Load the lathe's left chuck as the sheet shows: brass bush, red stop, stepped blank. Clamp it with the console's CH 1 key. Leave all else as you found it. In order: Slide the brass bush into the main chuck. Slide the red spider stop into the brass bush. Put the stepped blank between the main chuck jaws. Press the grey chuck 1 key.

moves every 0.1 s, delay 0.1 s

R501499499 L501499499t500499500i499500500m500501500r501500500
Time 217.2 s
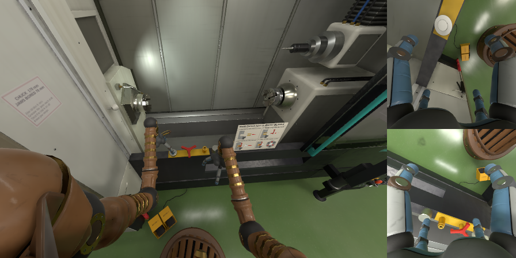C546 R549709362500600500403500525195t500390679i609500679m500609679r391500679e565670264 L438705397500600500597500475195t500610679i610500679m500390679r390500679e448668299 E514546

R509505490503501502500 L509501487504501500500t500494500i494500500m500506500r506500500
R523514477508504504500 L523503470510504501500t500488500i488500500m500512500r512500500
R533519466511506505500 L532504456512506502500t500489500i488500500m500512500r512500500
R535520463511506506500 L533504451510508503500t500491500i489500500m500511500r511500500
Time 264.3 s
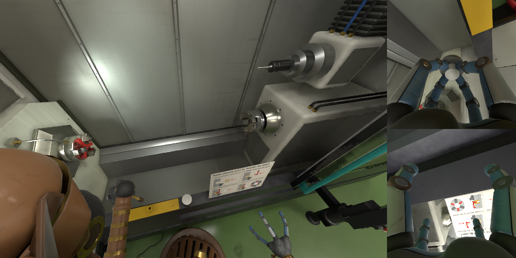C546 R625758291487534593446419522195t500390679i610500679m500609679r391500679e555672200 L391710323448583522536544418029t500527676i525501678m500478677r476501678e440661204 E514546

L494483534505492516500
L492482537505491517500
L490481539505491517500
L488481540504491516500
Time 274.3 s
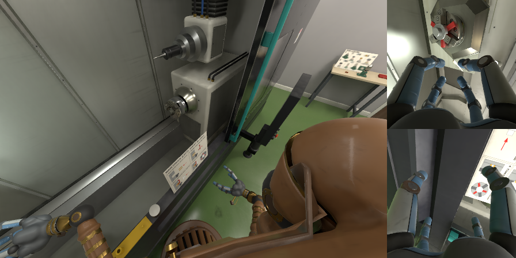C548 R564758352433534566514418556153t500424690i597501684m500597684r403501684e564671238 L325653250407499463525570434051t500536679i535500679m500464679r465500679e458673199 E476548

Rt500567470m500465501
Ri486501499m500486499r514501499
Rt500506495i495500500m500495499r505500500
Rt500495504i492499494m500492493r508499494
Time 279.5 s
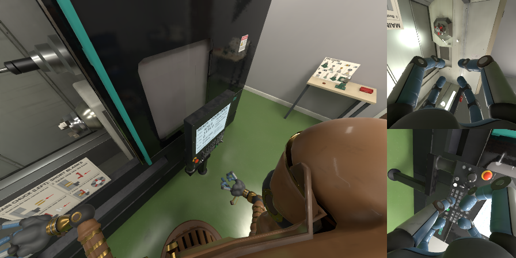C548 R563758352432534565514419556014t500500678i534500632m500534632r466500632e564671238 L324653250407499463525570434051t500536679i535500679m500464679r465500679e457673199 E476548

B496473501
B497477501
B498481501
B498486501
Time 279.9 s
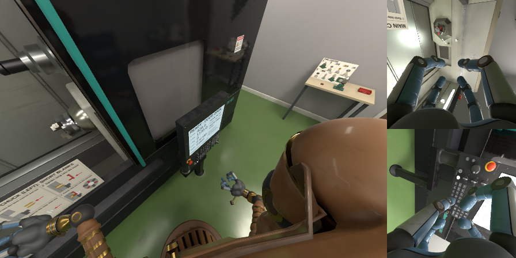C548 R563758352432534565514419556014t500500678i534500632m500534632r466500632e564671238 L324653250407499463525570434051t500536679i535500679m500464679r465500679e457673199 E476548

B499491500
hold
hold
hold
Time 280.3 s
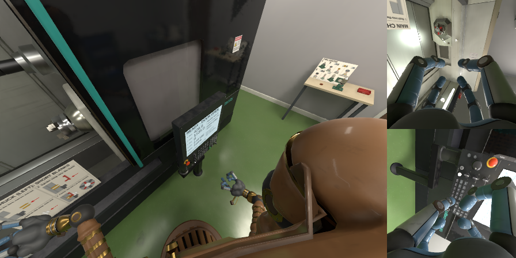C548 R563758352432534565514419556014t500500678i534500632m500534632r466500632e564671238 L324653250407499463525570434051t500536679i535500679m500464679r465500679e457673199 E476548

hold
hold
hold
R487500518
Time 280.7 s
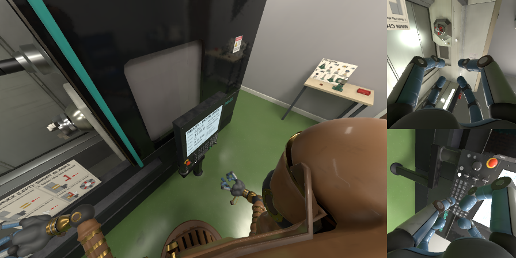C548 R564758352433534566514418556014t500500678i534500632m500534632r466500632e565671238 L325654250407499463525570434051t500536679i535500679m500464679r465500679e458673199 E476548

R472501537
R466501545
R466501544500501500500
R466501542
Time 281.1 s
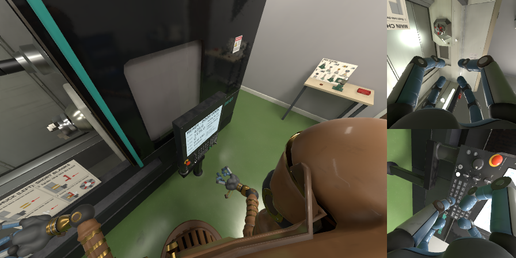C548 R554758365432534566514418556014t500500678i534500632m500534632r466500632e563673245 L325653250407499463525570434051t500536679i535500679m500464679r465500679e458673199 E476548

R466501541
R464500539
R465499535
R479499521
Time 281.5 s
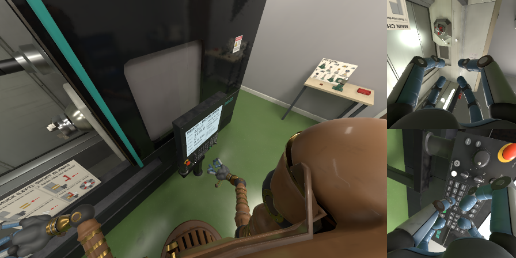C548 R538759384433533566514418556014t500500678i534500632m500534632r466500632e560675257 L325653250407499463525570434051t500536679i535500679m500464679r465500679e458673199 E476548

R494499506
R500499498
hold
hold
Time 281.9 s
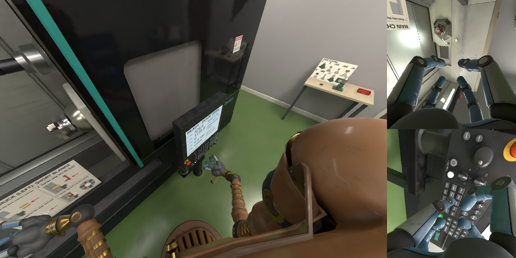C548 R533759389433534566514418556014t500500678i534500632m500534632r466500632e559675260 L325653250407499463525570434051t500536679i535500679m500464679r465500679e458672198 E476548

hold
R488498511
R477496521
R475496523
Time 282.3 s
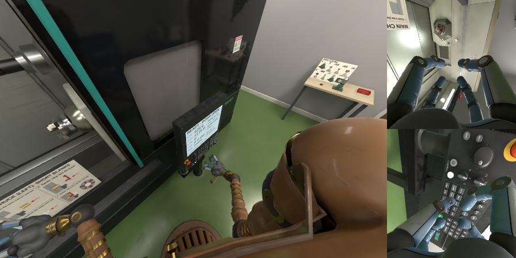C548 R531759391433534566514418556014t500500678i534500632m500534632r466500632e559675262 L325653250407499463525570434051t500536679i535500679m500464679r465500679e458673199 E476548

R479497519
R484498515
R488498511
R492499507
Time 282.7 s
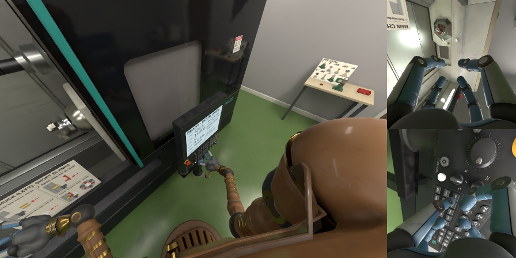C548 R522758400433534566514418556014t500500678i534500632m500534632r466500632e557675268 L325653250407499463525570434051t500536679i535500679m500464679r465500679e458672198 E476548

R494499505
R495499504
R496498504t500499501
R496498504
